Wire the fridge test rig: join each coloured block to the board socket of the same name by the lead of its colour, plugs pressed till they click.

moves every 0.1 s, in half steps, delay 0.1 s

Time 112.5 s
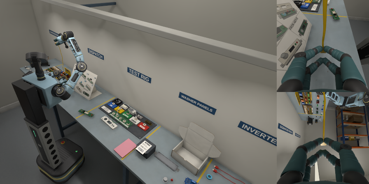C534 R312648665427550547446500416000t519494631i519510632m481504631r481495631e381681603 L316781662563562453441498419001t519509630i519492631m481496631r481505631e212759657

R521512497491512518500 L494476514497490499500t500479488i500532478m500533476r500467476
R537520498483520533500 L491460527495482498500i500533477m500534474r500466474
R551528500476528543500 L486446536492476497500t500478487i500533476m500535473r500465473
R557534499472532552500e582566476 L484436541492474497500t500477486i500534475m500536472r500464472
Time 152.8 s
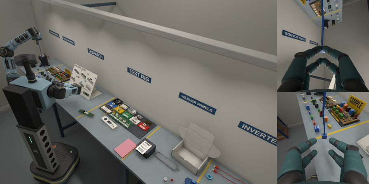C534 R263774672464560571589500545030t518477631i519523631m481523631r481477631e356751616 L251648693463550579409500458000t518507632i519490632m481495630r481504630e212661622

hold
hold
R500500500
hold
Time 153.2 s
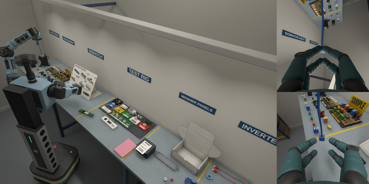C534 R263777676461558571588501548030t518477631i519523631m481523631r481477631e358751616 L251648693463550579409500458000t518507632i519490632m481495630r481504630e212661621

hold
R495506507t500503500i500497500m500496500r500504500
R487512515503502501500t500506498i500490497m500489497r500510497
R483514520503504501500t500503500i500497500m500497500r500503500
R483514520t500509497i500486495m500485495r500514495
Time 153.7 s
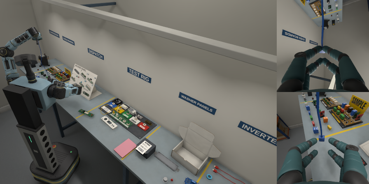C534 R262778677461558571588501547025t518479631i519520631m481520631r481480631e357751616 L251648693463550579409500458000t518507632i519490632m481495630r481504630e212661621

R486508513503504501500t500498501i500502501m500501501r500499501
Rt500498501m500503501r500497501
R498502501
Rt500503500i500499501m500498501r500502501
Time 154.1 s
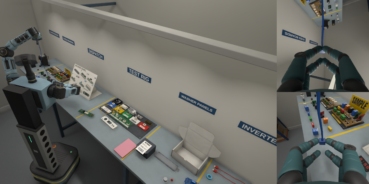C534 R260779680462557573589501546018t518482630i519516630m481515630r481484630e353752616 L251648693463550578409500458000t518507632i519490632m481495630r481504630e212661621

Rt500505500i500497501r500503501
hold
Rt500504500i500496500m500495500r500504500
Rt500504500i500495500m500495500r500505500
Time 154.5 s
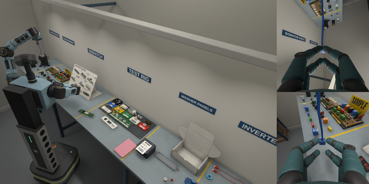C534 R260780680462557573589501545015t518485631i519516631m481514631r481485631e353752616 L251648693463550579409500458000t518507632i519490632m481495630r481504630e212661621

Rt500504500i500495500m500495500r500505500
Rt500504500i500495500m500495500r500505500
Rt500504500i500495500m500495500r500505500
Rt500504500i500495500m500495500r500505500
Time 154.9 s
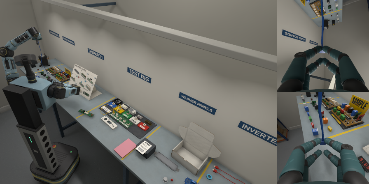C534 R260780680462557573589501545005t518489631i519511631m481509631r481490631e353753616 L251648693463550579409500458000t518507632i519490632m481495630r481504630e212661621

Rt500504500i500495500r500505500
Rt500501499i500499499m500498499r500502499
Rt500509495i500485492m500485492r500515492
Rt500518489i500472481m500472481r500528481
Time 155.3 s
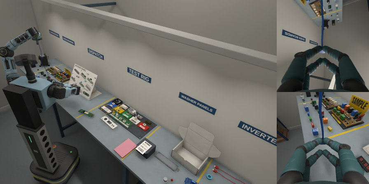C534 R260780680462557573589501545001t518492631i519508632m481506632r481493632e353752616 L251648693463550579409500458000t518507632i519490632m481495630r481504630e212661621

Rt500524485i500464473m500465473r500535473
Rr500534474
hold
hold
R515486499 L512510503504498489500
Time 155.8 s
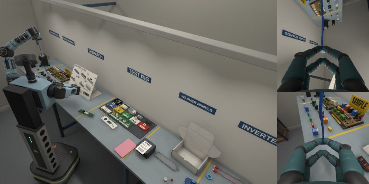C534 R260780680462557573589501545000t518492630i519508631m481504630r481495630e353752616 L251648693463550579409500458000t518507632i519490632m481495630r481504630e212661621

R530474498500502500500 L526524512507496479500
R554456500500506500500e545480500 L542544522513490463500
R572442501500508500500e555472500 L554558529515488448500
R582432500500510500500e563470496 L560566531515484439500
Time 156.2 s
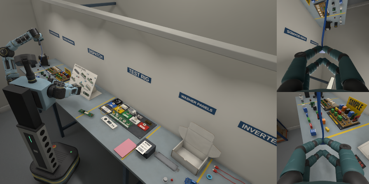C534 R264776680463557573590501544000t518492630i519508631m481504630r481495630e356752616 L254652695467551579411512455000t518507632i519490632m481495630r481504630e212662623

R587428500502510499500e565468493 L561568528515484435500
R589424499502510499500e564468491 L557566526512482434500
R589426499500510500500e565466488 L554564520511482432500
R589424501500510500500 L551560517509480431500
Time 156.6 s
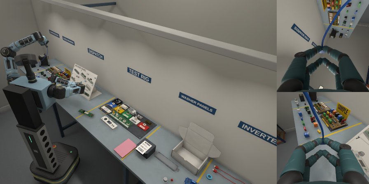C534 R277765680467557575592501540000t518492630i519508631m481504630r481495630e366747615 L264663700477554581425543450000t518507632i519490632m481495630r481504630e212665628

R589424501500510500500 L547558515507478432500
R589424501500510500500 L544556512504478431500e494518523
R589426501500510500500 L543554510502478432500
R589426501499510498500 L539552507502478432500
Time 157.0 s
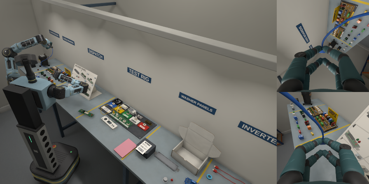C534 R291754681471557577594501535000t518492630i519508631m481504630r481495630e375742613 L271672703488557581451568445000t518507632i519490632m481495630r481504630e211668632

R589426499499510498500e553460476 L536550505501476433500
R589426499499510498500e552460475 L533546504499476434500
R589426499502510499500e549460472 L530544503496474433500
R589426501502510499500 L528542502494474434500
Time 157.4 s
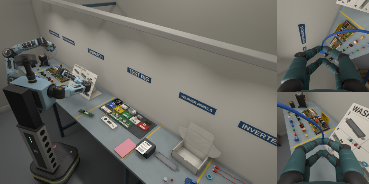C534 R304743681475557578595501530000t518492630i519508631m481504630r481495630e383736609 L277680704499559580484579441000t518507632i519490632m481495630r481504630e210671635

R589426501500510500500 L525540501494474434500
R589426501500510500500 L522538500493474435500
R587426500500510500500 L520534499493472435500e486520512
R587426500500510500500 L517534498491472436500e485518510
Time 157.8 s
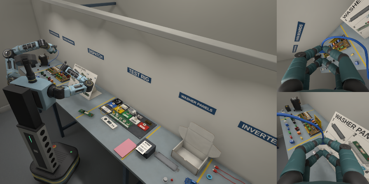C534 R318732681479557579597501525000t518492630i519508631m481504630r481495630e390731604 L281686705508561579520577439000t518507632i519490632m481495630r481504630e207674637

R587424500500512500500 L517532498489470436500
R589426499500510500500 L514530497489470436500
R589426501502510499500 L513528498487470437500
R589426501502510499500 L508526498487470437500
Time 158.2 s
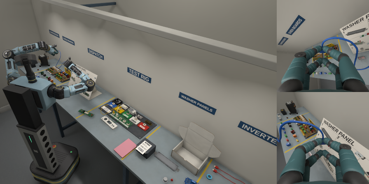C534 R332721682483557580598501520000t518492630i519508631m481504630r481495630e395727600 L284691705517561578553561441000t518507632i519490632m481495630r481504630e205677639

R587426500502510499500e521466474 L507526496485470438500
R587426500500510500500 L505522497485470438500
R587426500499510498500 L503522496485470438500e479520503
R584428499499510498500 L501520497484470441500e479520502
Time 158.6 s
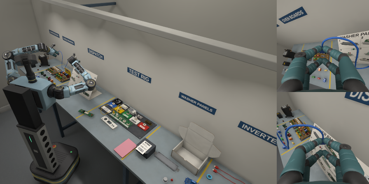C534 R345710682487557581599500515000t518492630i519508631m481504630r481495630e399722595 L285695705524560576578535448000t518507632i519490632m481495630r481504630e202681640

R578434500500510500500 L501518497484472445500e480518501
R564446498500508500500 L499514498487478455500
R548460499500506500500 L499510498490482465500
R528474498
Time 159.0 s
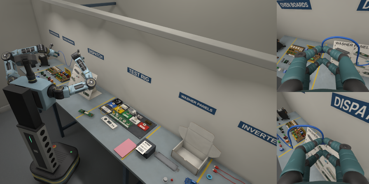C534 R357701682491558581599500511000t518492630i519508631m481504630r481495630e400718593 L286698705530558576591508458000t518507632i519490632m481495630r481504630e198684640

R514486497
R505494497502502499500 L498500496
hold
hold
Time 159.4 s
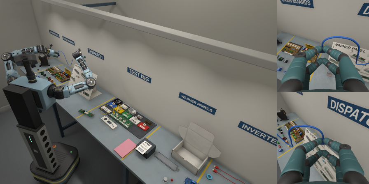C534 R360698682492557581600500510000t518492630i519508631m481504630r481495630e401716593 L286698705531558575592501461000t518507632i519490632m481495630r481504630e198685640

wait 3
R496498497 L496500497
hold
hold
L497498499
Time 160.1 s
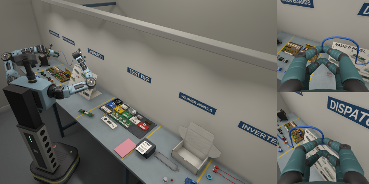C534 R359698682492557582600500509000t518492630i519508631m481504630r481495630e401716593 L285699705531558575592501461000t518507632i519490632m481495630r481504630e197685640

hold
hold
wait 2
B498495494
B494486483
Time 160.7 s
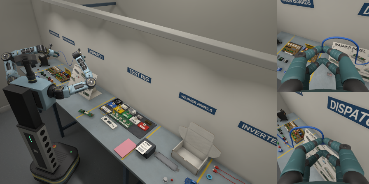C534 R359698682492557582600500509000t518492630i519508631m481504630r481495630e401716593 L285698705531558575592501461000t518507632i519490632m481495630r481504630e197685640

B489474470
B485464459
B481456448
B477449439
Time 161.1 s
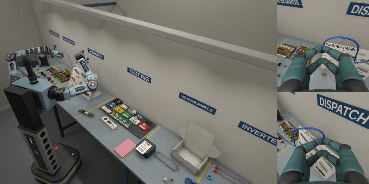C534 R375698670499557582600499502000t518492630i519508631m481504630r481495630e411716577 L303699699537558573589500454000t518507632i519490632m481495630r481504630e212685640

B474443432
B472439427
B471438424
B470437423
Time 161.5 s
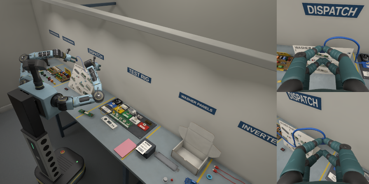C534 R414698633514557581599500483000t518492630i519508631m481504630r481495630e430716535 L348699674550558565579501439000t518507632i519490632m481495630r481504630e246685634

B471438425
B472441429
B475446435
B478452442
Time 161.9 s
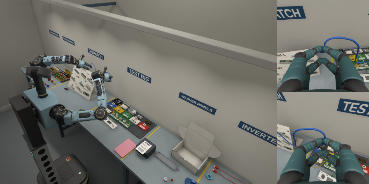C534 R448698582531557576593500462000t518492630i519508631m481504630r481495630e442716484 L393698636562558553564501423000t518507632i519490632m481495630r481504630e284685620

L491500504499500498500 B482460452
B487469463
B491479475
B496489487
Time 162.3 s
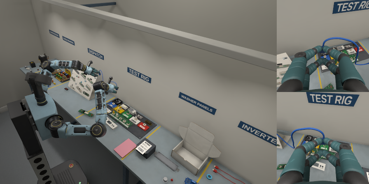C534 R463698544542557571586500449000t518492630i519508631m481504630r481495630e444716449 L417698606569558543552501415000t518507632i519490632m481495630r481504630e307685607

hold
hold
L497500504
hold
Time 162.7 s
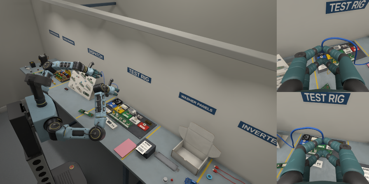C534 R465698540543557570585500447000t518492630i519508631m481504630r481495630e444716443 L420699603571558541550500414000t518507632i519490632m481495630r481504630e310685604

hold
R499502494 L500500496
R499516503 L504518507504502500500
R500536513498502501500 L511540522511502499500
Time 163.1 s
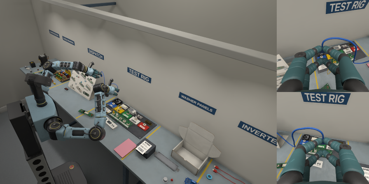C534 R465698539543557570585500447000t518492630i519508631m481504630r481495630e444716443 L420698602571558541550500414000t518507632i519490632m481495630r481504630e310685604

R500562522496504502500 L523568533516502497500
R500584527496506502500 L536592542519500493500
R502598530497508504500 L548608543518498491500e529536515
R503606530497508504500 L554616543516494488500e542538513
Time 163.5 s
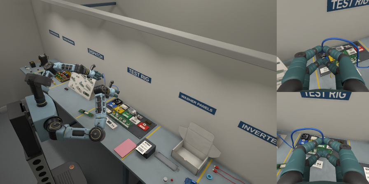C534 R465706542544558568584500446000t518492630i519508631m481504630r481495630e444720443 L423706607572554544550505413000t518507632i519490632m481495630r481504630e312688606

R502608532497508504500 L556620537511490486500e555550513
R502610532495508503500 L555622531508486485500e564574518
R502610532495508503500 L552626524501482484500e571602519
R501608533495508503500 L549630518497480486500e570620515
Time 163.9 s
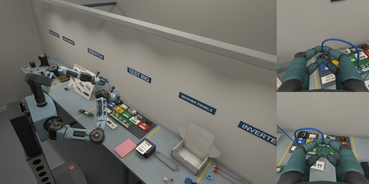C534 R467722547546560565582500442000t518492630i519508631m481504630r481495630e444726444 L432724613572546551554508416000t518507632i519490632m481495630r481504630e319695608

R502608532497508504500 L542632513493476486500e564644509
R502608530497508504500e495532513 L536634509490476489500e561660497
R502608530497508504500e493540521 L528636506487474491500e553664485
R502608530496508502500e493540526 L520640504485474496500e544654472
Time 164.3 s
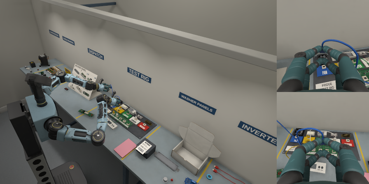C534 R467739552548563562579500439000t518492630i519508631m481504630r481495630e443732447 L439744616570543558563502422000t518507632i519490632m481495630r481504630e329715610

R502608532495508503500e491544531 L514642502483476502500e540634463
R501608533496508502500e489542532 L512640501481480507500e538608459
R502606530495508504500 L512632503479484517500e537586457
R501596529 L514620506480490523500e538574455
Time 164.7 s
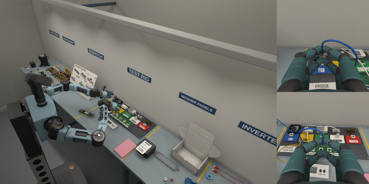C534 R468756557549565558576500435000t518492630i519508631m481504630r481495630e442738451 L442765617562548562572496431000t518507632i519490632m481495630r481504630e335736606

R500578522496506502500 L513596509481496525500e534562456
R499560516498504501500 L511572508486500522500e526548463
R498536510 L507542505490502516500
L503522501495502509500
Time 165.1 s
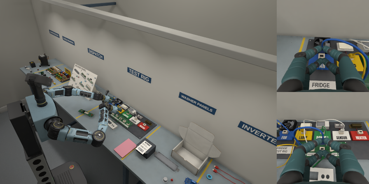C534 R469769561550567555574500433000t518492630i519508631m481504630r481495630e440743455 L445781618553561559575498434000t518507632i519490632m481495630r481504630e340746599

hold
hold
hold
hold
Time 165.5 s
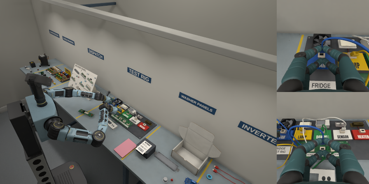C534 R469772562550567555574500433000t518492630i519508631m481504630r481495630e440744455 L445784618551564557575500434000t518507632i519490632m481495630r481504630e341747598

hold
L497498499
L496502500
L494508501501498497500
L493512499e498518492
L493514499501496497500e498524487
L495514498e498524487
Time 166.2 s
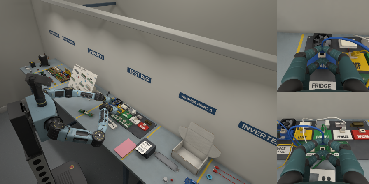C534 R469772562550567555574500433000t518492630i519508631m481504630r481495630e440744455 L445785619551564558575499434000t518507632i519490632m481495630r481504630e341748598

L495514498e500522487
L497512499e498520487
L497512499e500520487
L499512498e502518486
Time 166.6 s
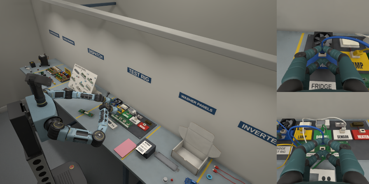C534 R469772562550567555574500433000t518492630i519508631m481504630r481495630e440744455 L444788619551563558576499435000t518507632i519490632m481495630r481504630e340752596

L499514498e502518486
L498514501e502518486
L498516501e502518486
L499520503e502518486
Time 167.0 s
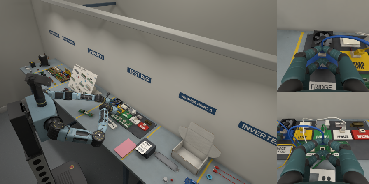C534 R469771562550567555574500433000t518492630i519508631m481504630r481495630e440744455 L445789618551563559576499435000t519506632i519490632m481495630r481504630e340754594

L501524502
L501526502
L499524503
hold
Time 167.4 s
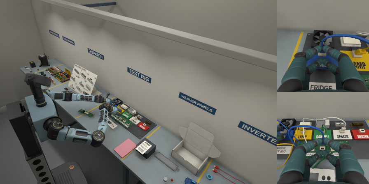C534 R468771562550566555574500433000t518492630i519508631m481504630r481495630e440744456 L445790618551562559576499435000t519506631i519490632m481495630r481504630e340757593

L500516504
hold
hold
L499508503498500501500
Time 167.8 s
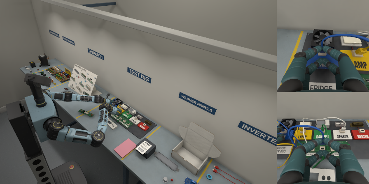C534 R468771562550566555574500433000t518492630i519508631m481504630r481495630e440744456 L445791618551562559576499435000t519506631i519490632m481495630r481504630e340757592

L498500501500500500500t500478486i500533477m500528480r500472480
Lt500495495i500514491m500509493r500492493
L495496498t500511499i500494498m500489500r500512500
R498506501499502498500 L486482489t500515500i500488499m500484501r500517501
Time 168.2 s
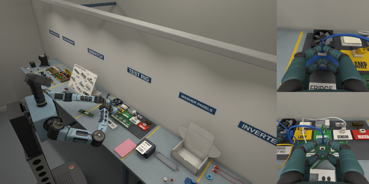C534 R469772562550567555574500433000t518492630i519508631m481504630r481495630e440744456 L445791619551562560576499435001t519507630i519490631m481494630r481505630e340757592

R497514504499502494500 L475462477500504500500t500517501i500485501
R496526506499504489500 L463430474500510500500t500509501i500489501
R496536511498506487500 L454404478500516500500t500502500i500496500
R498544510499506489500 L453384500500524500500e449464550
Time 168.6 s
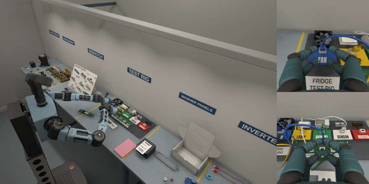C534 R469774563553565554573498432000t518492630i519509631m481504630r481495630e439745456 L441785616553562558574499433029t519523631i519478631m481480631r481520631e337757594

R497550508498506492500 L460376519500532500500i500501500e447450555
R497550504 L468376536503536501500
R498546501 L474380542503536501500
R497538499 L478400533502530499500
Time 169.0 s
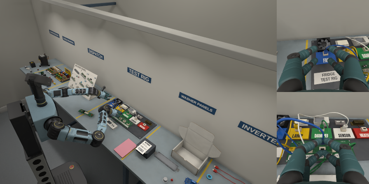C534 R469781564557564552571494430000t518492630i519509631m481504630r481495630e438748459 L436768618561562549563500422027t519522631i519478631m481479631r481521631e329751602

R499530498 L482422522500524500500
L488450512
hold
hold
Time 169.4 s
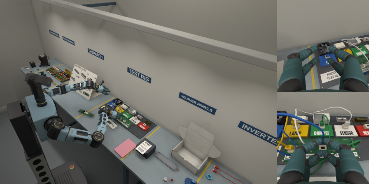C534 R469786564557563552571494429000t518492630i519509631m481504630r481495630e437750459 L433756622567562542553500415027t519522631i519479631m481479631r481521631e324746606

hold
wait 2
R496500497502500499500
R495502494
R493506490504500500500
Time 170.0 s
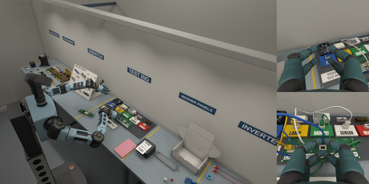C534 R469786564557563552571494429000t518492630i519509631m481504630r481495630e436750459 L433755622567562541553500415027t519522631i519479631m481479631r481521631e324745607

R492508488504500500500
R492510488504500500500
R493512490
R495514494
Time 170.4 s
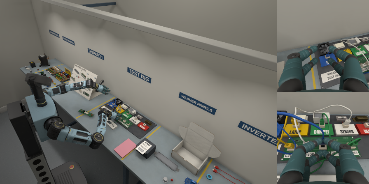C534 R468787563557562553571495429000t518492630i519509631m481504630r481495630e436752457 L433755622567562541553500415027t519522631i519479631m481479631r481521631e324745607

R496512495
R498512496502500499500
R499512498
R499514498
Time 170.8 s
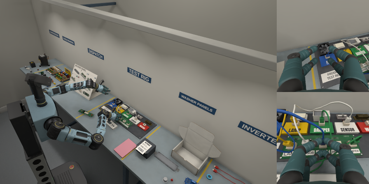C534 R468789562557562554571496429000t518492630i519509631m481504630r481495630e436753456 L433755622567562541553500415027t519522631i519479631m481479631r481521631e324745607

R500514500e500500504
R500516500
R500520500
R501524502
